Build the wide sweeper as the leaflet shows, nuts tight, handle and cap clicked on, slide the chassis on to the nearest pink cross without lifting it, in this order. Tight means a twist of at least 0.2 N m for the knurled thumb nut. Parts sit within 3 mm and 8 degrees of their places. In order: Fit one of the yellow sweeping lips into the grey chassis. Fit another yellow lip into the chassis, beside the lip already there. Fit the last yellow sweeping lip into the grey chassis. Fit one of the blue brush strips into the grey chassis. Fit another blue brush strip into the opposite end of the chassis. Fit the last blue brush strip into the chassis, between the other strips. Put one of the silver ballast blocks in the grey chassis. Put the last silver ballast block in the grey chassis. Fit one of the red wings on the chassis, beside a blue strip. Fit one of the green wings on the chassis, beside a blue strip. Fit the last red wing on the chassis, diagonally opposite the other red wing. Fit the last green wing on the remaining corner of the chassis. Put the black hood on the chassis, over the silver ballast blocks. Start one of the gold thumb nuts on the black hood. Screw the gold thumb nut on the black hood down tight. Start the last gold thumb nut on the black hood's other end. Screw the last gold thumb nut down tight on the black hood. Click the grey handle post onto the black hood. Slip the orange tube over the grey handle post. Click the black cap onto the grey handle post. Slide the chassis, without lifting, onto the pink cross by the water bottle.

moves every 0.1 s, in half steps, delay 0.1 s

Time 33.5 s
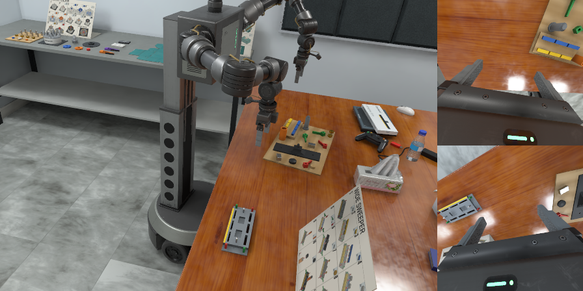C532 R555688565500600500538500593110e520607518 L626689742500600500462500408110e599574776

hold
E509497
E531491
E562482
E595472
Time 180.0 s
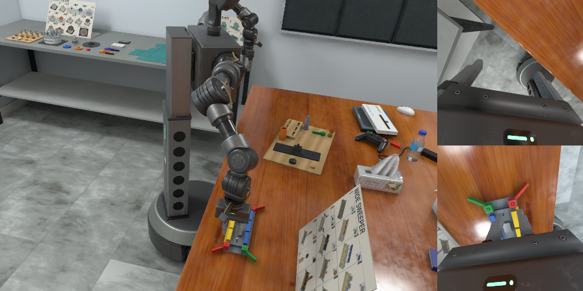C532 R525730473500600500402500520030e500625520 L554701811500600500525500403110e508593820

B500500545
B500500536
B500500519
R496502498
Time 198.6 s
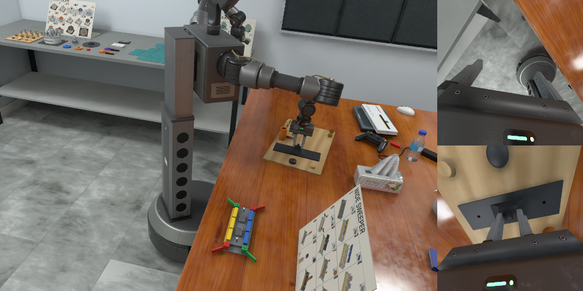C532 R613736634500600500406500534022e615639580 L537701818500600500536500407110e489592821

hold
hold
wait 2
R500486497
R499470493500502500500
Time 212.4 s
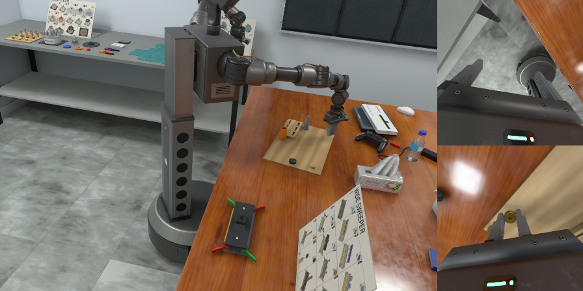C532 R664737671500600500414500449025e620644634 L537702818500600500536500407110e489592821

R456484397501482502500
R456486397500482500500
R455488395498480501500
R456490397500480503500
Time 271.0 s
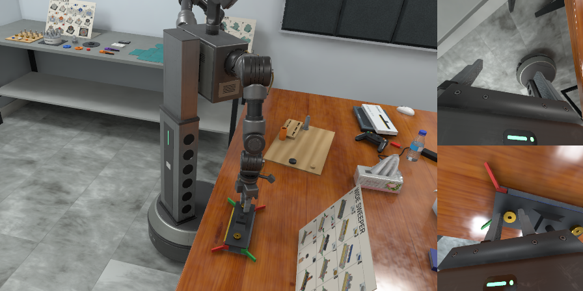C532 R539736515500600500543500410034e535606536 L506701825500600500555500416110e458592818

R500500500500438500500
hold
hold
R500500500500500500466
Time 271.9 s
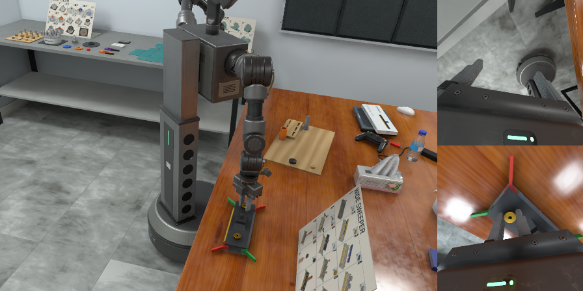C532 R539736515500600500566500425025e536607536 L506701825500600500555500416110e458592818

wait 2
R500498500500544500500
R500498500500586500500e462504501
R500500500500602500500
R499500498500604500500
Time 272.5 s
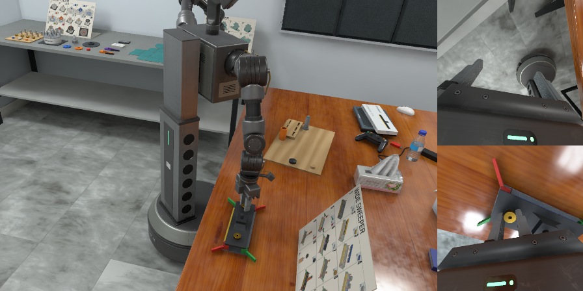C532 R539736515500600500530500405025e532607536 L506701825500600500555500416110e458592818

R499500498500604500500
R499500498500604500500
R500500500500604500500
R500500500500604500500
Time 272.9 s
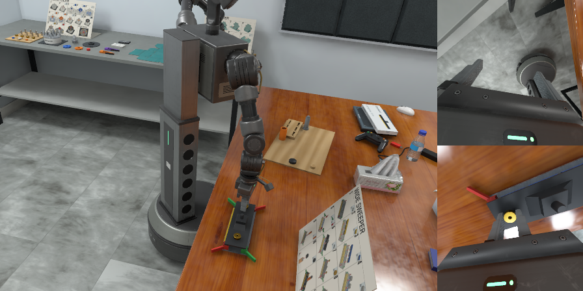C532 R539736515500600500447500415025e523609536 L506701825500600500555500417110e458592818

R500500500500604500500e459516503
R499500498500602500500
R499500498500604500500
R499500498498604501500
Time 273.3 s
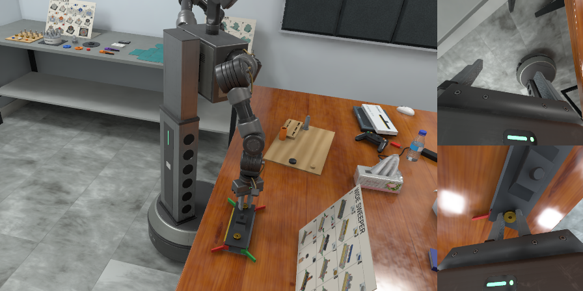C532 R539736515500600500405500468025e517612537 L506701825500600500555500416110e458592818

R500500500498604501500e481510503
R500500500500602500500e487506502
R500500500500602500500e500498500
R500500500500604500500e500500500
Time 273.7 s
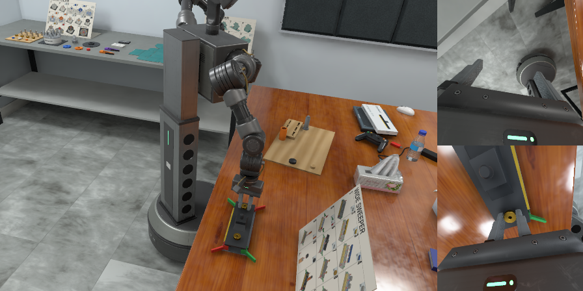C532 R539736515500600500410500543025e512615537 L506701825500600500555500416110e458592818

R500500500500604500500e504496500
R500500500500604500500
R498500501500604500500e500500500
R498500501500604500500e500500500
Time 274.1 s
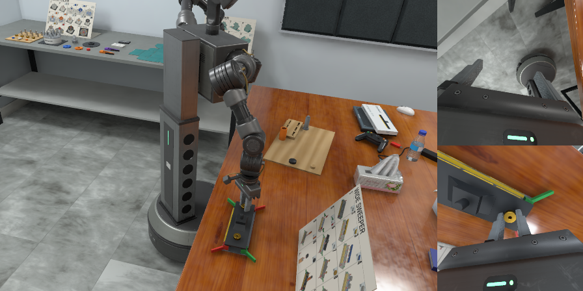C532 R539737515500600500476500597025e512615537 L506701825500600500555500416110e458592818

R500500500500602500500e506496499
R500500500500604500500
R500500500500604500500e500500500
R501500502500602500500e500500500
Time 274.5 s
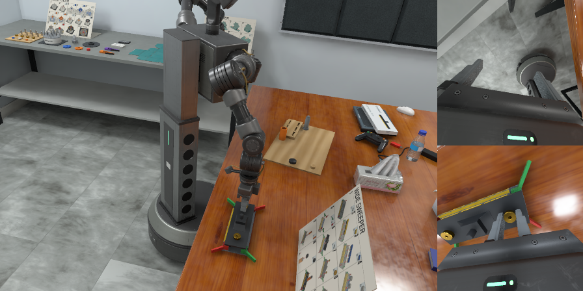C532 R539737515500600500542500591025e512615537 L506701825500600500555500416110e458592818

R501500502500604500500e500500500
R501500502500604500500
R501500502500604500500
R500500500500596500510e475518504
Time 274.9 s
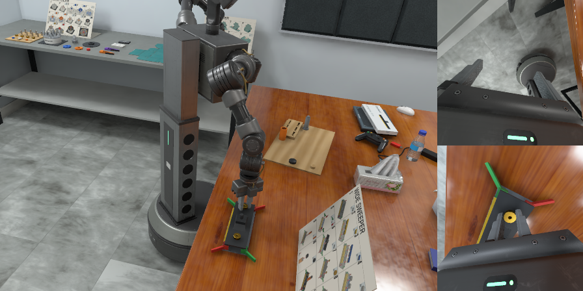C532 R539737515500600500596500527025e509617538 L506701825500600500555500416110e458592818

R500500500500560500500
R500500500500522500500
hold
R500500500500494500500
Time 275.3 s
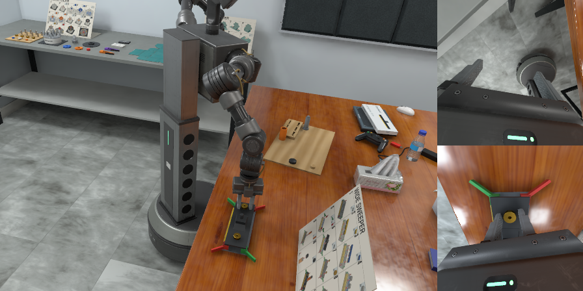C532 R539737515500600500600500500035e508618538 L506701825500600500555500416110e458592818

R500500500500458500500
R500500500500418500500
R500500500502400499500
R500500500502396499500e534476496
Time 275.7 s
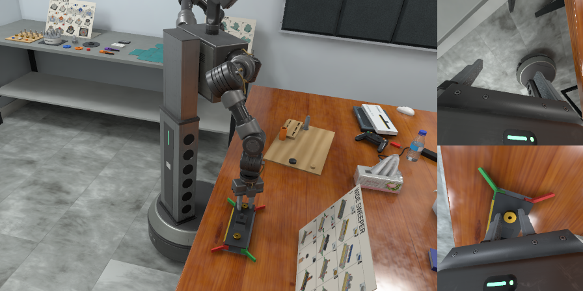C532 R539737515500600500588500548035e511615537 L506701825500600500555500417110e458592818

R500500500499396498500
R500498500500396500500
R500498500500398500500
R500500500500396500500
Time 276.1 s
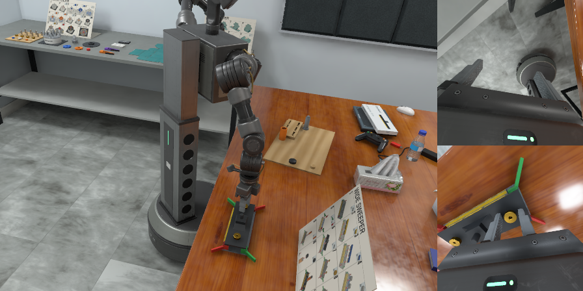C532 R539736515500600500528500596035e519611537 L506701825500600500555500416110e458592818

R500500500500398500500
R500500500500396500500
R500500500500396500500
R500500500500396500500
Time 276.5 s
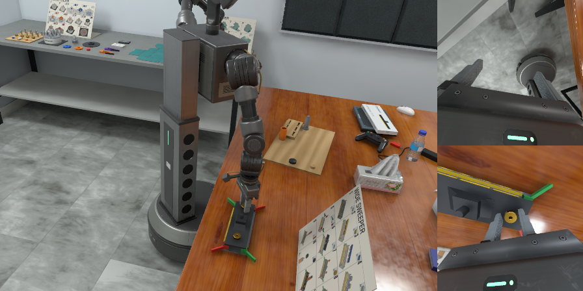C532 R539737515500600500453500589035e526608536 L506701825500600500555500416110e458592818

R500500500500396500500
R498500501500396500500
R501500502499396498500
R500500500499398498500e518498500
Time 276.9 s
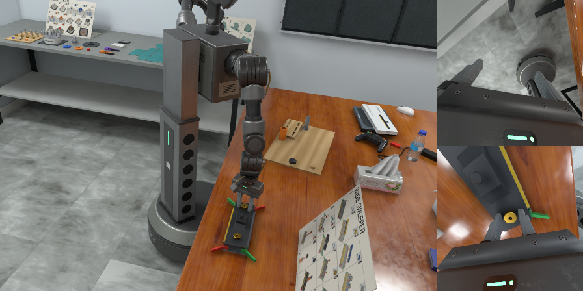C532 R539737515500600500405500530035e534607536 L506701825500600500555500416110e458592818

R499500498500396500500e504500500
R500500500500396500500e500500500
R500500500500398500500e497502499
R500500500500398500500e500500500
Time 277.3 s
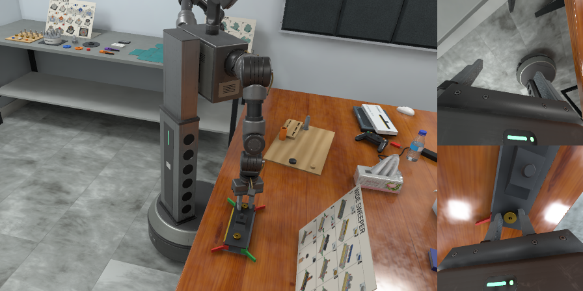C532 R539737515500600500407500464035e535607536 L506701825500600500555500416110e458592818

R502500499500398500500e500500500
R500498500500394500500e500500500
R500498500500396500500e500500500
R498500501500398500500e496500500
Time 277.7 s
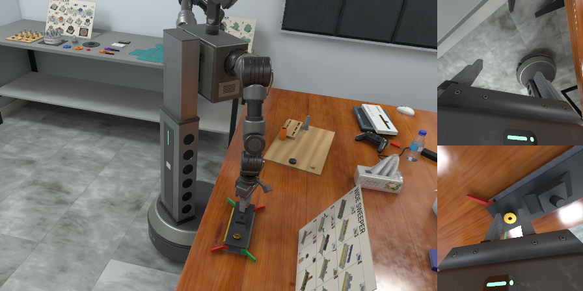C532 R539736515500600500459500409035e535607536 L506701825500600500555500416110e458592818

R500500500500396500500e496500500
R500500500500396500500e500500500
R500500500500396500500e500500500
R500500500500402500500e500500500
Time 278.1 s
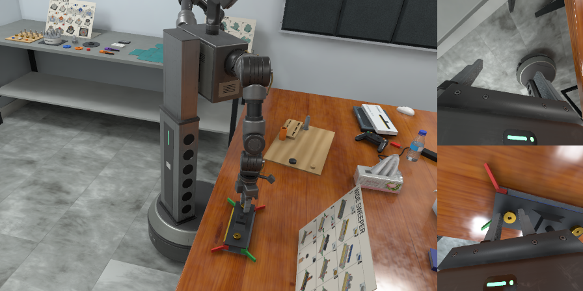C532 R539737515500600500543500410035e535607536 L506701825500600500555500416110e458592818

R500500500500438500500
hold
hold
R500500500500500500466
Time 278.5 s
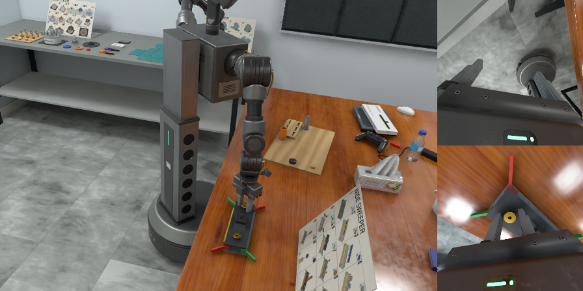C532 R539737515500600500566500425035e535607536 L506701825500600500555500416110e458592818

hold
hold
hold
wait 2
R500500500500544500500
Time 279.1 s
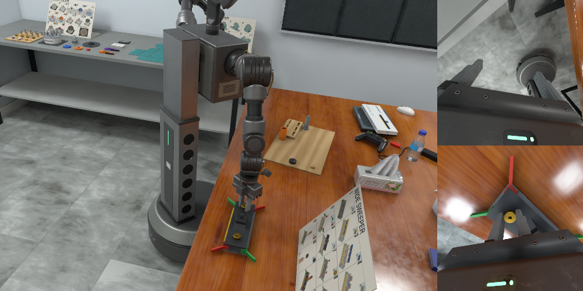C532 R539737515500600500566500425025e535607536 L506701825500600500555500416110e458592818

R500500500500586500500
R500500500500602500500e458506501
R500500500500604500500
R500500500499604498500
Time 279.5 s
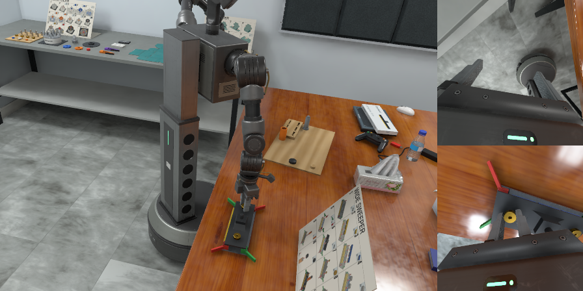C532 R539737515500600500511500401025e528608536 L506701825500600500555500416110e458592818

R502500499499602498500
R502500499500602500500
R500500500500604500500
R500500500500604500500e459518503
